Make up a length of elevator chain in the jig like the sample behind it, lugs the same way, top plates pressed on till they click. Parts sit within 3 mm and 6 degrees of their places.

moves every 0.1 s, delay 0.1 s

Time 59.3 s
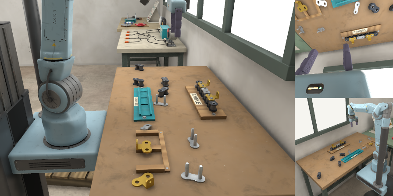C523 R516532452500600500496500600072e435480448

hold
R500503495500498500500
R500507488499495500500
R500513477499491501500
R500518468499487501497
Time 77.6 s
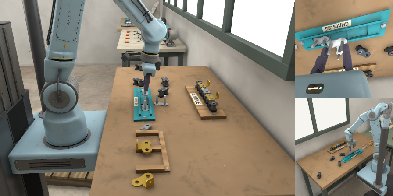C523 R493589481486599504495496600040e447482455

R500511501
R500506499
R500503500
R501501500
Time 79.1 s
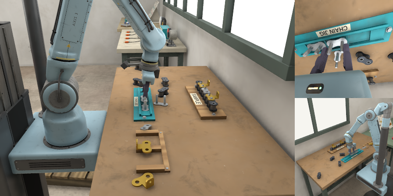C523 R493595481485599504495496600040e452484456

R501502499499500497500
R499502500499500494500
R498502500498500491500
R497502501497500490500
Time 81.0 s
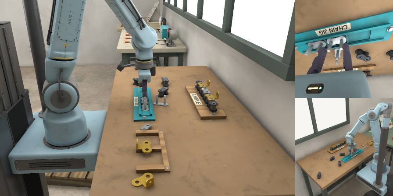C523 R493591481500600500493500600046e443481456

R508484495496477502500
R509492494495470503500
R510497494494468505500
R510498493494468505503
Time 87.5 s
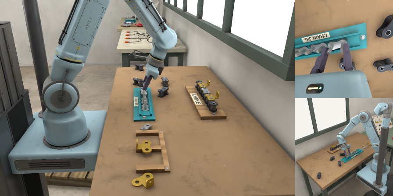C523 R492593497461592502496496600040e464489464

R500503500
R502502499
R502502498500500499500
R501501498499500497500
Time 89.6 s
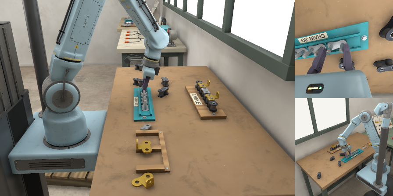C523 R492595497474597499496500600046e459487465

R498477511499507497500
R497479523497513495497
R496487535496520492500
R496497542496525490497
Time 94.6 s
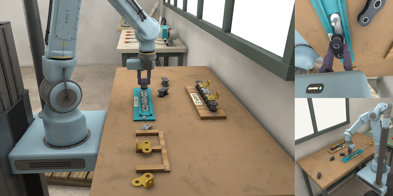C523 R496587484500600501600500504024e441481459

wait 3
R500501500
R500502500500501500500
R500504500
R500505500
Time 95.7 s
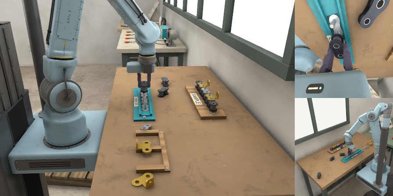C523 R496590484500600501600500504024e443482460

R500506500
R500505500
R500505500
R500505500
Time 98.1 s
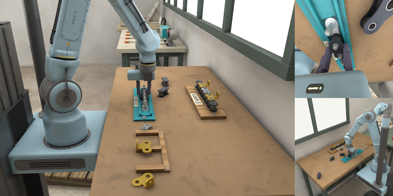C523 R496597484500600501600500504030e447483463

R499473512500498500500
R498471525500495500500
R497479540500491500500
R496489550500489500500
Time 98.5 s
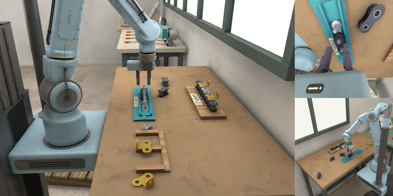C523 R496586491500600501600500509030e442482462

R496497555500488500500
R495499555500488500500
R495501555500488500500
R495501556500488500500
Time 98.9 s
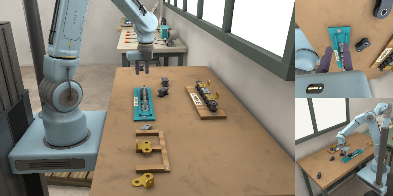C523 R494584515500600500596500526030e446485472

R495500555500488500500
R495500555500488500500
R496501555500488500500
R496501556501488500503
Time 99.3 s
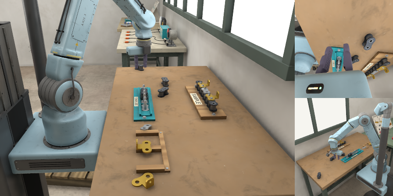C523 R492584539500600500590500543030e451491486

R495500555501487500500
R495500555500487500500
R496501555500488499500
R496501555500488499500
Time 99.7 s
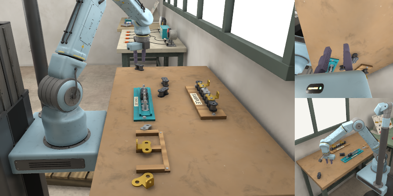C523 R490584563500600500580500559033e455500500

R495504553500489500500
R496509549501490500500
R497515538501492500500
R498519524500494500500
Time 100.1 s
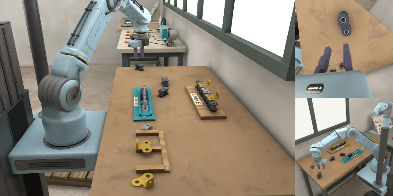C523 R488587585500600500570500571033e458513515

R499517512
R499511504
R500505500
R501504499
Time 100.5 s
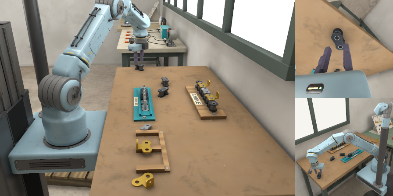C523 R487593590500600500567500574033e459517518

hold
R500501500
hold
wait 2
R500508500
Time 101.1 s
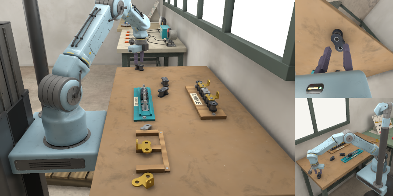C523 R488594590500600500567500574033e459517519

R500516500500499500500
R500518500
R500513499500500500495
R499506499
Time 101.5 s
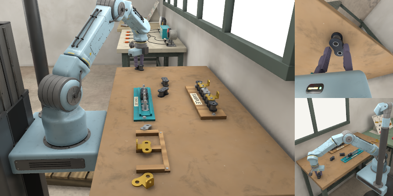C523 R488600590500600500567500575033e459519520

R499502499
R499500499
hold
hold
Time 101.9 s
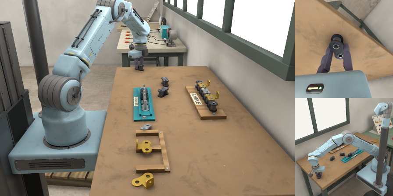C523 R487601590500600500567500574028e459519520

R500500500500500500487
hold
hold
hold
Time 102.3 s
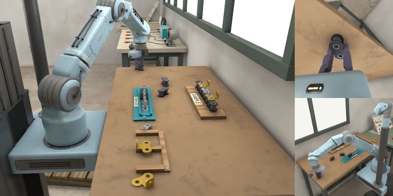C523 R487601589500600500567500574024e459519520

hold
hold
hold
hold
R500491499
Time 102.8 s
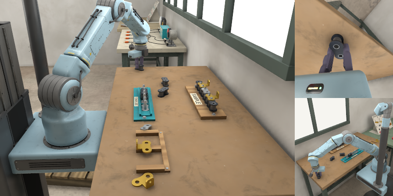C523 R487601589500600500567500574024e459519520

R500482496500501500500
R501476484501504500500
R503476471500507500500
R504479458500511500500e498469467
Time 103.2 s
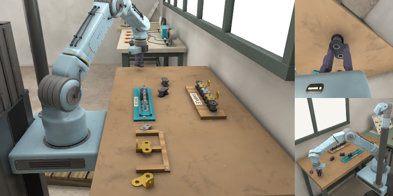C523 R488592583500600500571500570024e458511513

R505486452500512500500e497469464
R505489448500513501500
R504490448499514501500
R505492449499514500500
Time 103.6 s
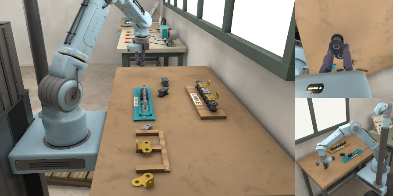C523 R490587561500600500583500555024e455498498

R505492449500513500500
R505491448500513500500
R505492448499513500500
R505492449499513501500
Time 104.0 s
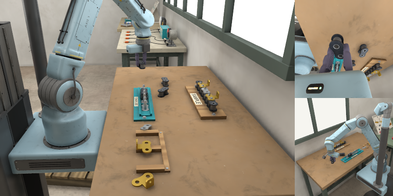C523 R492583538500600500593500538024e450489483

R505492449500513501500
R504492449500514500500
R504492450499513500500
R505496451499512500500
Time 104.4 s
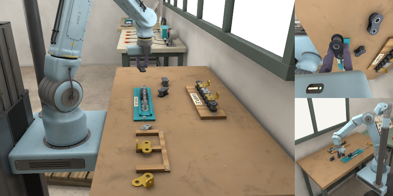C523 R494580516500600500598500518024e444484470

R505501454500512500500
R503509466500509501500
R501515479499506501500
R501515490499503500500
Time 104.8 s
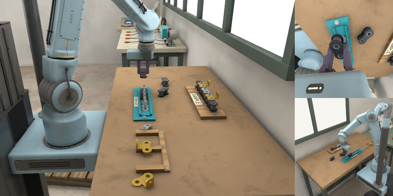C523 R495584501499600500600501504024e443482465

R500510497
R500506500
R500503501
hold
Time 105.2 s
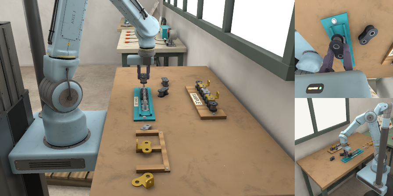C523 R495587500499600500600501504024e444483466

R500500500
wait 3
R500500500
R500502500500500499500
R500504500
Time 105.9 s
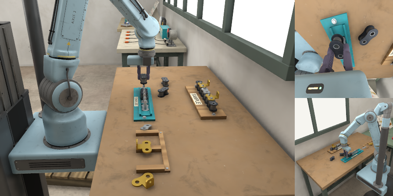C523 R495588500500600500600500504024e444483466

R500505500
R500505500
R500505500
R500506500
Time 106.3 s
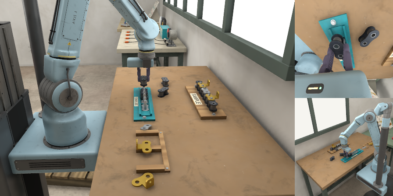C523 R495590500500600500600500504024e446483467

R500506500
R500505500
R500505500501499500500
R500505500
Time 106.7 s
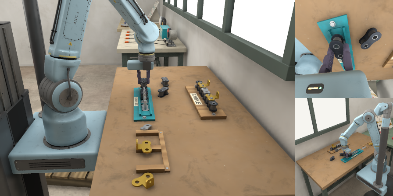C523 R495593500500600500600500505024e447484468

R500505500500500500500
R500505500
R500505500
R500505500
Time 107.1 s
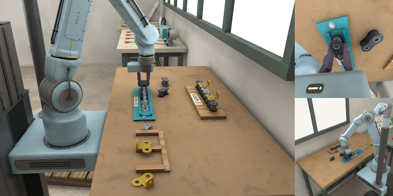C523 R495595500500600500600500505024e448485469

R500506500
R500506500
R500505500
hold
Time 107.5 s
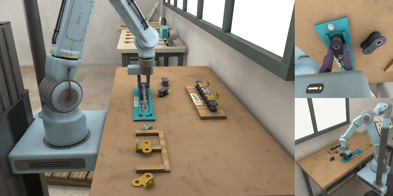C523 R495598500500600500600500505024e450485471

hold
hold
R501500500500500500510
R502499500500500500506
hold
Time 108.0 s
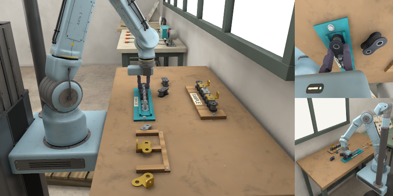C523 R495598500500600500600500505029e450486471

hold
hold
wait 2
R500491500
R501481502
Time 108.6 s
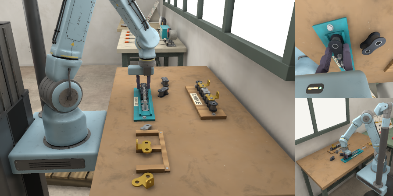C523 R496596500500600500600500505030e449485470

R509477511500499500500
R521478523500497500500
R530487534500496500500
R534495539500496500500
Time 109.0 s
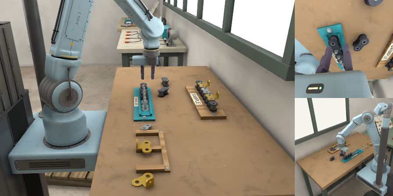C523 R504587509500600500600500508030e451486472

R535501541500496500500
R533504538500496500503
R527508532500496500500
R520512524
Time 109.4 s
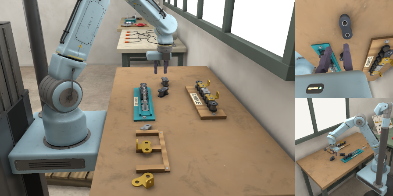C523 R518589525499600500599501514033e463494484

R511512512500499499500
R504509504
R501506500
R500504499
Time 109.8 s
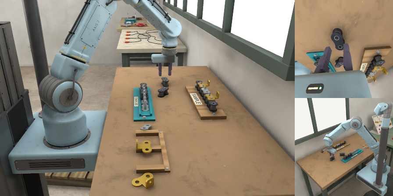C523 R520593529500600500599500515033e466498487

hold
R500501500
hold
hold
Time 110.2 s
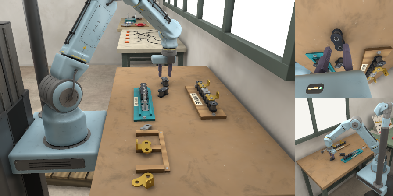C523 R521594528500600500599500515033e466498487

hold
R499508500
R499517500500499500500
R499518500
R500513499500500500495
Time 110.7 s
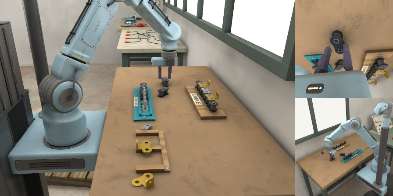C523 R520598529500600500599500516033e468499489

R499507500
hold
R498500500
R499500499500500500487
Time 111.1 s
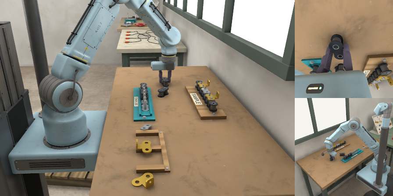C523 R520601528500600500599500515028e468500490

hold
hold
hold
hold
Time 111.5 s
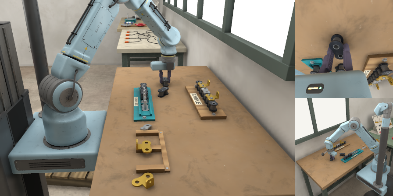C523 R520601528500600500599500515024e468500490

hold
hold
hold
R500491500
R499483497
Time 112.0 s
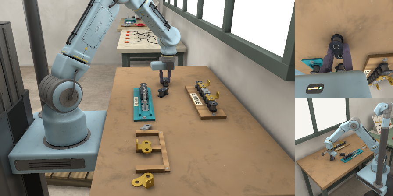C523 R520600528500600500599500515024e468499489

R495476486
R491474475500501500500
R486477464500502500500
R483483458500503501500
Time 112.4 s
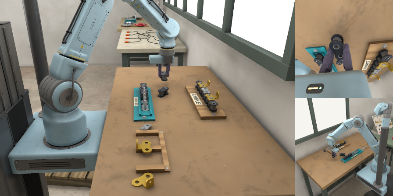C523 R516590518500600500599500514024e461492480

R482487454500503501500
R482488453500503500500
R482489453500503500500
R482489453
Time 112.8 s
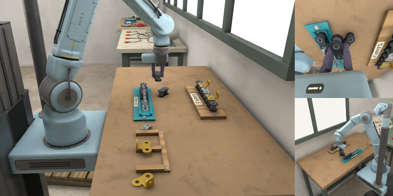C523 R508584498500600501600500510024e450485467

R482489453499502501500
R482490453499503501500
R483494456500503500500
R484499459500503500500
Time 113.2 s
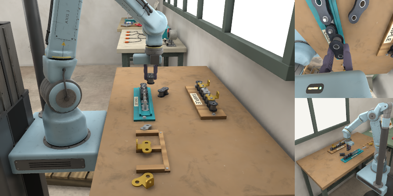C523 R500581478500600501600500506024e439481456

R488507469
R493514481
R497514491
R499510497
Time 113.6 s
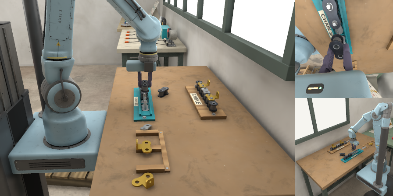C523 R496585469500600500600500504024e437480454

R500505500
R500503500
hold
R500501500
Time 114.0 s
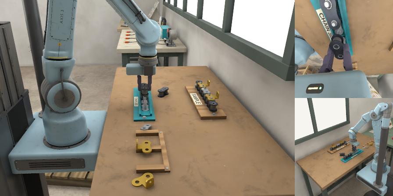C523 R496587468500600500600500505024e439480454

hold
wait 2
R500500500
R500503500500499500500
R500505500500498500500
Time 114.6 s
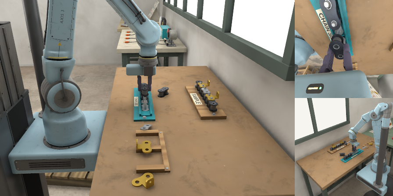C523 R496587468500600500600500505024e439481454

R500505500
R500505499
R500505500
R500506500
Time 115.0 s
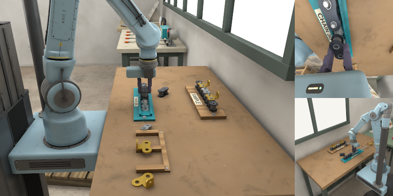C523 R496590468500600500600500506024e441481455

R500506500
R500505500
R499505500
R500505500
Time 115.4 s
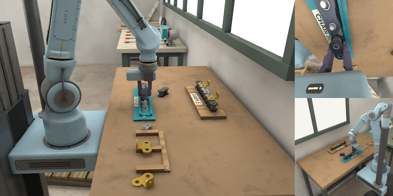C523 R496593468500600500600500506024e443481456

R500505500
R500505500
R500505500
R500505500
